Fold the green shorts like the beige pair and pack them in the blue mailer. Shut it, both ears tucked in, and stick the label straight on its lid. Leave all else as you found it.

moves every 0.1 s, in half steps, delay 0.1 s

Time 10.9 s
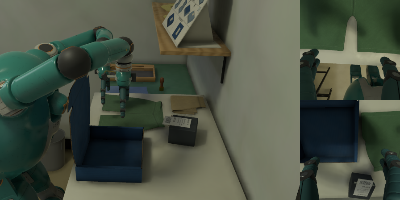C525 R481647545500600500497500600126t500425646i512574647m488574647e450582477 L453666609500600500504500400126t500575645i512426647m488426647e441616682

hold
E497490
E490465
E481435
E474413
E473412
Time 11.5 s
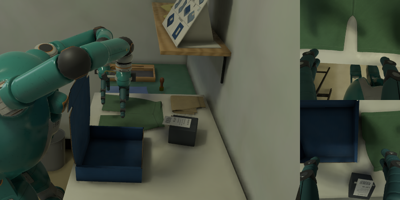C525 R481647545500600500497500600126t500425646i512574647m488574647e450582477 L453666609500600501504501400126t500575645i512426647m488426647e441616682

E480432
hold
hold
hold
hold
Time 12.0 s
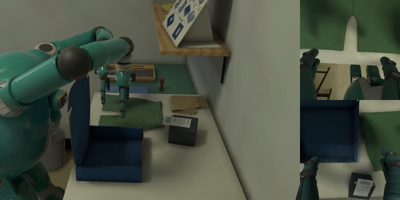C525 R481647545500600500497500600126t500425646i512574647m488574647e450582477 L453666609500600501504501400126t500575645i512426647m488426647e441616682

hold
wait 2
E505509
E520533
E538563
E552585
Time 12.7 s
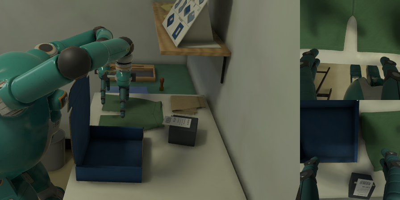C525 R481647545500600500497500600126t500425646i512574647m488574647e450582477 L453666609500600501504501400126t500575645i512426647m488426647e441616682

E554588
E542568
hold
hold
hold
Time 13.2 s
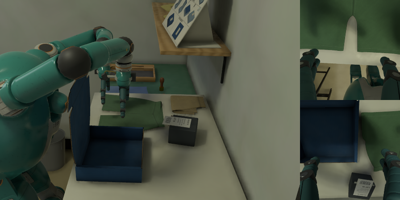C525 R481647545500600500497500600126t500425646i512574647m488574647e450582477 L453666609500600501504501400126t500575645i512426647m488426647e441616682

hold
hold
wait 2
R501492494500490500500 L503502492t500492500i500509500m500509500
R504486487500480500500 L505502483t500488500i500512500m500512500
R505484483500476500500 L506502479t500489500i500511500m500511500
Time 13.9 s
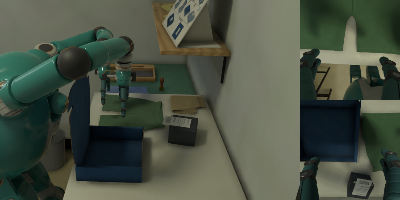C525 R481646544500600500490500599126t500425646i512574647m488574647e450582476 L454666608500600500503500400118t500568646i512434647m488434647e442617680

R505484485500476500500 L505504481t500491499i500511499m500511499
R505482485500476500500 L507504481t500493500i500511500m500511500
R505482485500476500500 L507504481t500494500i500511500m500511500
R505484485500476500500 L505502481t500494500i500512500m500512500
R505484485500476500500 L505502481t500493500i500512500m500512500
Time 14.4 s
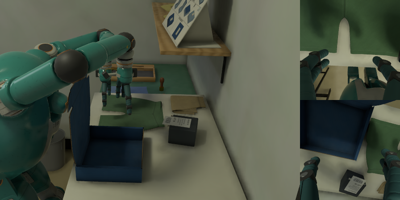C525 R482641539500600501467500594126t500425646i512574647m488574647e449583473 L456667602500600501504501400090t500557646i512450647m488450647e447618675

R505482485500476500500e493494495 L507504481t500493500i500512500m500512500
R505482485498478500500 L507504481t500492500i500512500m500512500
R504484487498478500500 L505504481t500491500i500505500m500505500
R507484485500476500500 L505504481t500491500i500505500m500505500
R507482485500476500500 L508502479t500491500i500504500m500504500
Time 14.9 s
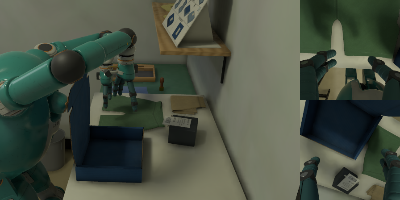C525 R484636535500600500446500584126t500425646i512574647m488574647e447583470 L458668597500600501503501400065t500545646i512463647m488463647e451619670

R505484485500476500500 L508502479t500490500
R505484485500476502500 L505504481t500497500i500504500m500504500
R504484487500478500500 L505504483t500489498i500511498m500511498
R501490492500488500500 L504502489t500497499i500502499m500502499
Lt500498500i500498500m500498500
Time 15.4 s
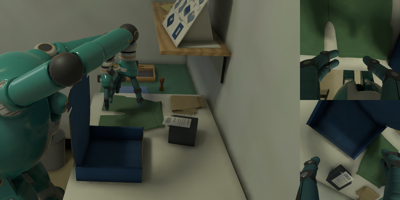C525 R485632532500600500431500573126t500425646i512574647m488574647e446584468 L459669592500600501503501400043t500533645i512472646m488472646e454620665

hold
hold
L505500485
L509502469
L511506461
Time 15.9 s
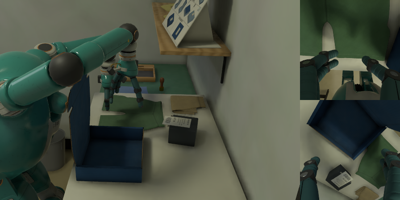C525 R485632532500600500431500573126t500425646i512574647m488574647e446584469 L460669589500600500504500400050t500534645i512467646m488467646e456620662

L511510461
L513514460
L513518460
L510520463
L510524467
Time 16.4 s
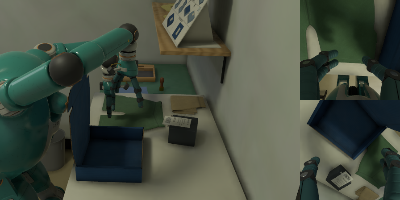C525 R485632532500600500431500573126t500425646i512574647m488574647e446584469 L464673578500600501503501400050t500534645i512467646m488467646e461623651

L509528473498502500500
L506530477
L505530483
L504530487
L503518492
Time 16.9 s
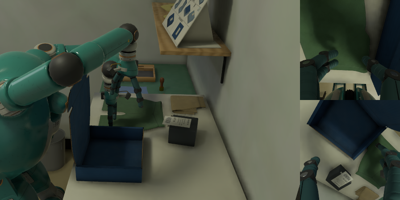C525 R485632532500600500431500573126t500425646i512574647m488574647e446584469 L466682572500600500502500400050t500534645i512467646m488467646e463628646

hold
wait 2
L500504498
L503508496
L503512496
L502512498
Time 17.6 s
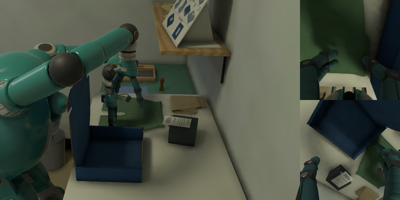C525 R485632532500600500431500573126t500425646i512574647m488574647e446584469 L466683571500600500503500400050t500534645i512467646m488467646e463629645

L502510498
L500510498
L500512500
L500512500
L500510500
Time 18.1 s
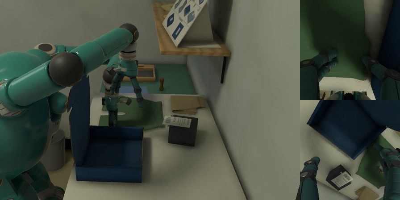C525 R485632532500600500431500573126t500425646i512574647m488574647e446584468 L466687571500600500503500400050t500534645i512467646m488467646e463631645

L500510500
L500500500
hold
hold
hold
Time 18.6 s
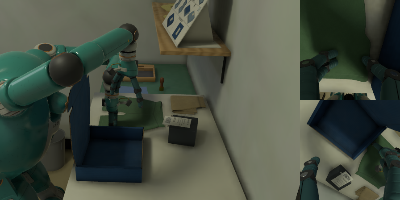C525 R485632532500600500431500573126t500425646i512574647m488574647e446584469 L466687571500600500502500400051t500534645i512467646m488467646e463631645

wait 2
Lt500499500
Lt500495500i500505500m500505500
L500504500
Lt500495500
L500504500t500495500i500505500m500505500
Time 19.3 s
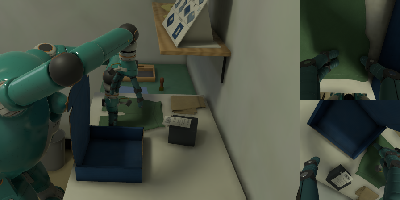C525 R485632532500600500431500573126t500425646i512574647m488574647e446584469 L466687571500600500503500400043t500530646i512470646m488470646e463631645

Lt500495500
Lt500495500i500504500m500504500
L500506500t500495500i500504500m500504500
Lt500495500i500504500m500504500
Lt500495500i500504500m500504500
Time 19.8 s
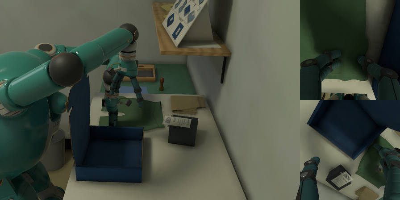C525 R485632532500600500431500573126t500425646i512574647m488574647e446584469 L467687571500600500503500400032t500523646i512474646m488475646e463631645

L500504500t500495500i500504500m500504500
Lt500495500i500504501m500504501
Lt500495500i500504501m500504501
Lt500495500i500504500m500504500
L498506498t500495500i500505500m500505500
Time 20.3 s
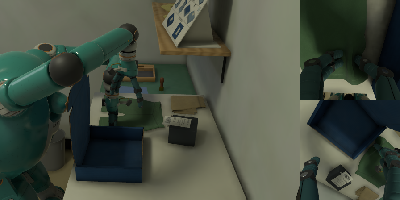C525 R485632532500600500431500573126t500425646i512574647m488574647e446584469 L467687571500600500503500400021t500517646i512478647m488479647e463631645

Lt500495500i500505500m500505500
Lt500495500i500505500m500505500
L500504500t500495500i500505500m500505500
Lt500495500i500505500m500505500
Lt500495500i500505500m500505500
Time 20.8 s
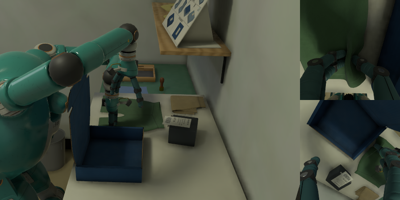C525 R485632532500600500431500573126t500425646i512574647m488574647e446584469 L466687571500600500502500400008t500510646i512484647m488485647e463631645

Lt500495500i500505500m500506500
Lt500495500i500506500m500506500
Lt500494500i500506500m500506500
Lt500499499i500507499m500507499
Li500508499m500503499
Lt500490496i500508497m500508497
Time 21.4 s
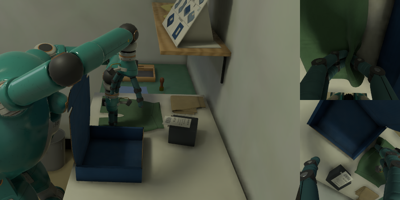C525 R485632532500600500431500573126t500425646i512574647m488574647e446584469 L467687571500600500503500400002t500508646i512490648m488490648e463631645

Lt500480490i500514493m500515493
Lt500471483i500520489m500521489
L498504500t500471482i500522488m500523488
Lt500472483i500522489
L500504500m500522489
hold
L500506500
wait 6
L498504500
hold
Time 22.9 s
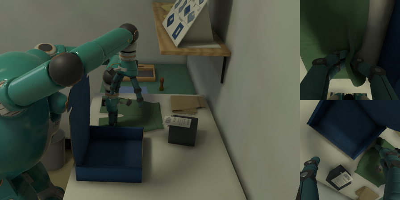C525 R485632532500600500431500573126t500425646i512574647m488574647e446584469 L466687571500600500503500400000t500505646i512490647m488490647e463631645

hold
L500506500
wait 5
L500504500
hold
hold
hold
L500494500
L500480502
L499472504
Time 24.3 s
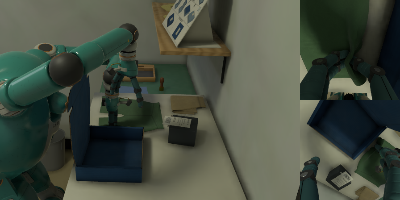C525 R485632532500600500431500573126t500425646i512574647m488574647e446584469 L466686571500600500503500400000t500505646i512489647m488490647e463630645

L499470506500498500500
L499470508
L501468508
L502468511
L502468514
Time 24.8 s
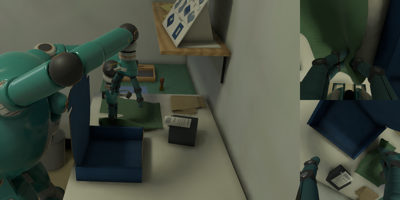C525 R485632532500600500431500573126t500425646i512574647m488574647e446584468 L466677573500600500503500400000t500505646i512489647m488490647e463625647

L499466518498500502500
L500466522
L502466527496500501500
L501466531494500501500
L500470535492500499500
